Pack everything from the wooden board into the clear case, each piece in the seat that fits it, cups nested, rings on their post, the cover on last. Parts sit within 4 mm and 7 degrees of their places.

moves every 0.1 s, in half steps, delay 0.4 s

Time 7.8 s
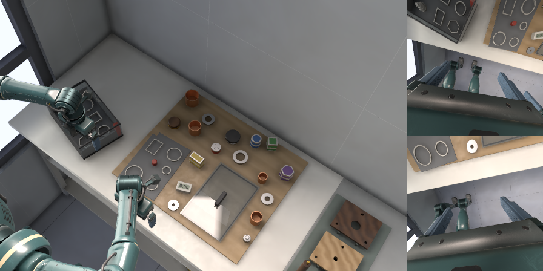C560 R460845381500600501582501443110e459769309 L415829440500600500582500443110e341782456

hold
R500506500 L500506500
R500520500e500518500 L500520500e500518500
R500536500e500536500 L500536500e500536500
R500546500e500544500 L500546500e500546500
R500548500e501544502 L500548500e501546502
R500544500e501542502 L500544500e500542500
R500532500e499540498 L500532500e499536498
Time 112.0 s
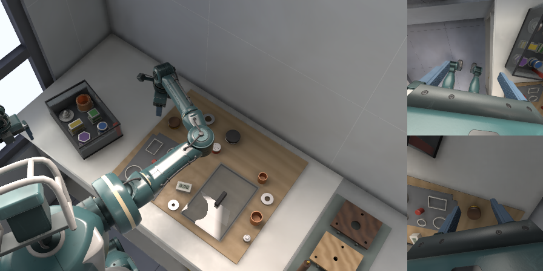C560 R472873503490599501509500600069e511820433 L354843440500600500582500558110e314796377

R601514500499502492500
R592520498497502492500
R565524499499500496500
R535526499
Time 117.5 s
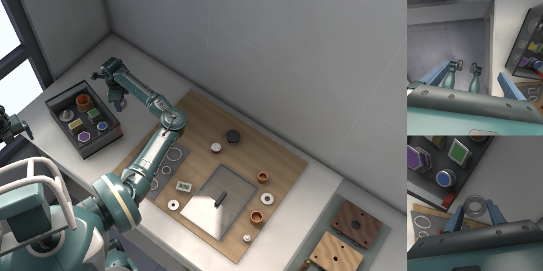C560 R428869503500600501504499600052e485823453 L354843440500600500582500558110e314796377

R391484501
R391488503500498500500
R398498503
R420526502502498499500
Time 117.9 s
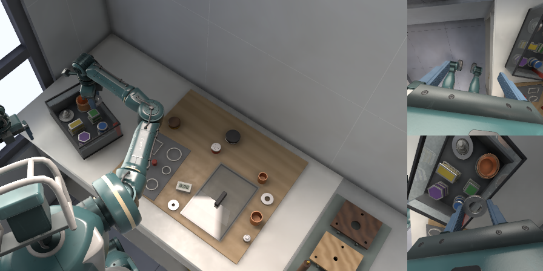C560 R405865503500600500503500600052e466820459 L354843440500600500582500558110e314796377

R448554501503498501500
R475568502
R492564503
R500562500
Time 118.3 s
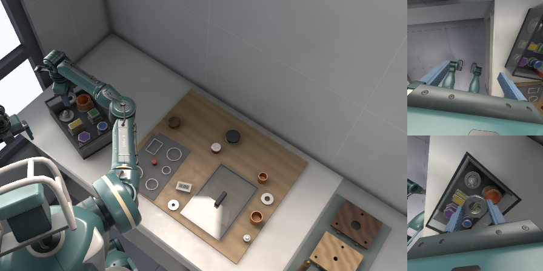C560 R381863503500600500501500600052e443819460 L354843440500600500582500558110e314796377

R499560498
R500554500
R500540500
R502522499
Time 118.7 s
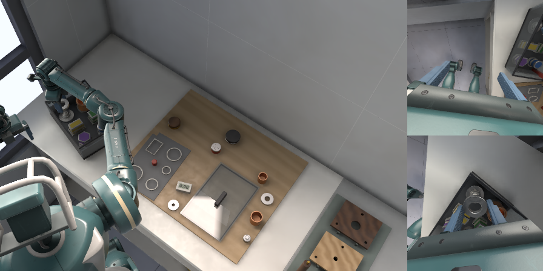C560 R374876503500600501501499600052e436824459 L354843440500600500582500558110e314796377

hold
hold
hold
R500500500
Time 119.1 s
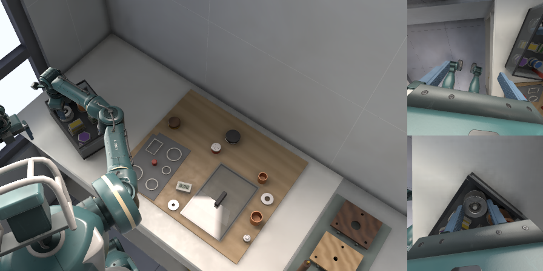C560 R373886503500600500500500600052e435830458 L354843440500600500582500558110e314796377

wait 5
R500504500
R500506500e498496501
R500508500
R500508500
R500510500
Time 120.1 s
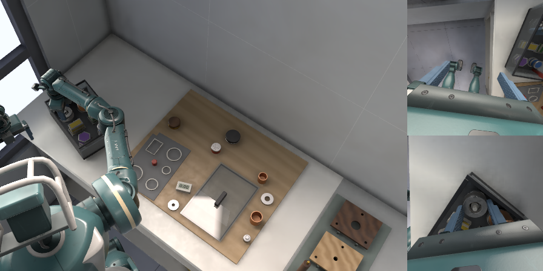C560 R374888503499600500501500600052e435831458 L354843440500600500582500558110e314796377

R500508500
R500508500
R500506500
hold
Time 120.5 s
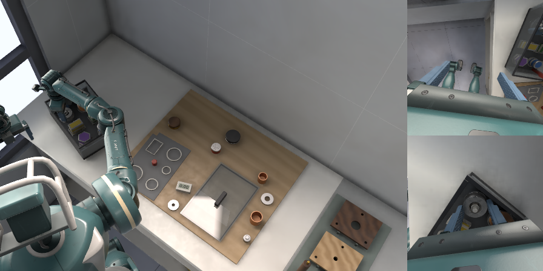C560 R374890503499600500500500600052e435831458 L354843440500600500582500558110e314796377

hold
R500500500500500500510
R500500500500500500506
hold
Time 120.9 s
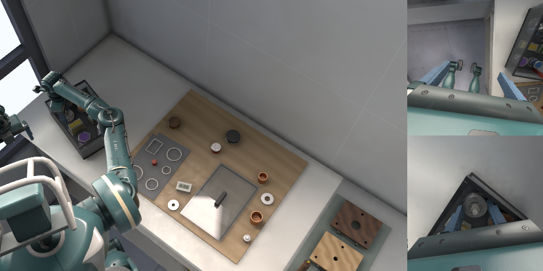C560 R373892503499600500500500600052e435831458 L354843440500600500582500558110e314796377

hold
hold
hold
R500488500
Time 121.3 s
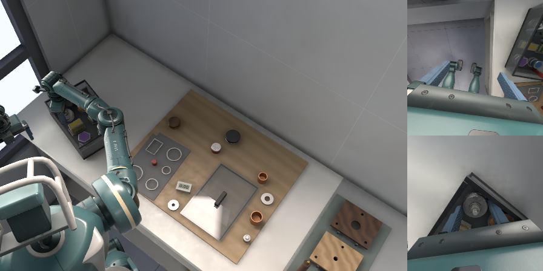C560 R373892503499600500500500600058e435831458 L354843440500600500582500558110e314796377

R501470502
R501444502
R502424499
R508410497
R521412493
R556440483e571472510 Le499500498
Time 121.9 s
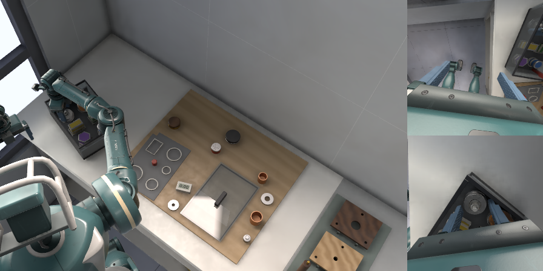C560 R374889503499600500500500600058e435830458 L354843440500600500582500558110e314796377

R588474472e609486510
R604496469498502501500e620502500
R603506467
R605508467499502498500
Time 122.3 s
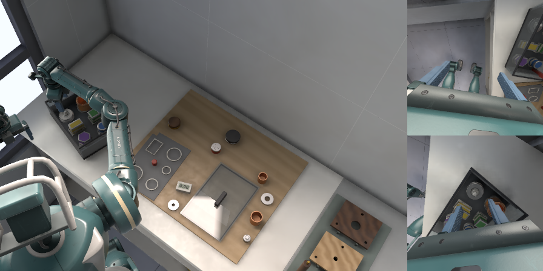C560 R376871503500600501501499600058e439823460 L354843440500600500582500558110e314796377

R605510467499502498500
R603510467
R606510469498502501500
R607510468
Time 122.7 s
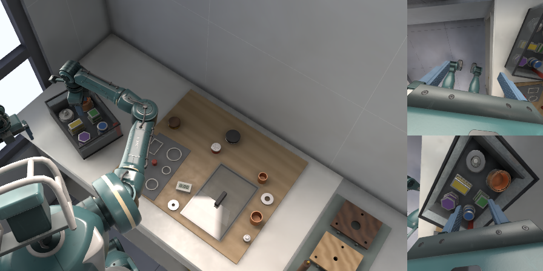C560 R400868496499600501501499600058e463822460 L354843440500600500582500558110e314796377

R605508467
R602508465
R603506467499502498500
R603506467
